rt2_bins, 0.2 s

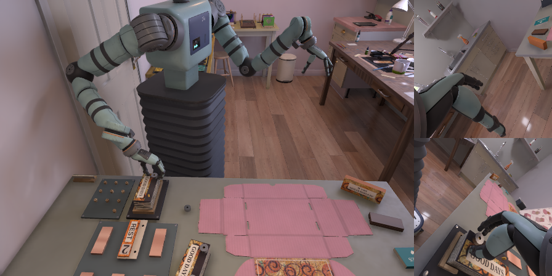R 68 -432 899, 0 0 -100, 98 17 0, 33, tips 13 17 104, 20 62 106, 5 62 105. L 524 184 1116, 0 0 -100, -100 0 0, 81, tips 13 10 103, 18 -89 104, 3 -90 105. Base. Camera 527 -976 1519, -34 75 -57, 92 40 -3

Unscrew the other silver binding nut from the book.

0 128 128 128 128 128 128 173 128 132 128 128 124 128 128 123 128 128 128 128 128 128 128 0 128 128 128 128 128 128 128 128 128 128 128 128
